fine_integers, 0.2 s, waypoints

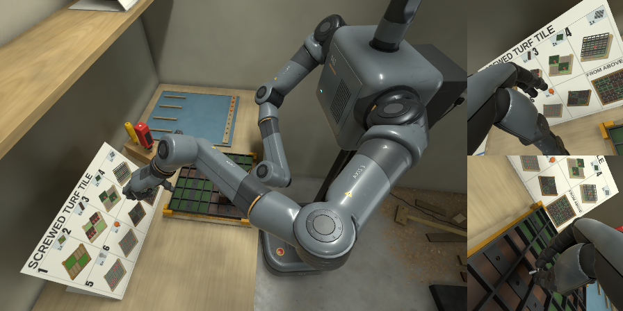R 450 104 950, 14 -30 -94, 99 2 14, 0, tips 17 37 124, 24 57 125, 6 44 72, -13 40 63. L 670 188 1120, 1 -2 -100, -100 -10 -1, 94, tips 17 8 123, 29 -101 125, 6 -103 125, -13 -40 67. Base. Camera 448 561 1726, -3 -63 -77, -100 5 0
45019,10395,95003,19921,19872,-1637,0,1672,3664,12409,2437,5697,12517,560,4411,7169,-1318,4031,6346,67024,18784,112000,23184,-21067,296,9363,1734,818,12278,2859,-10135,12456,560,-10255,12456,-1310,-4025,6683,0,0,0

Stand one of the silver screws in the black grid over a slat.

44870,14064,94018,19607,20141,-1529,0,1711,3954,12326,2430,5424,12434,560,4410,7158,-1312,4032,6391,67009,18785,111961,23184,-21071,320,9395,1725,807,12280,2869,-10139,12454,560,-10298,12464,-1319,-4054,6686,3,0,3
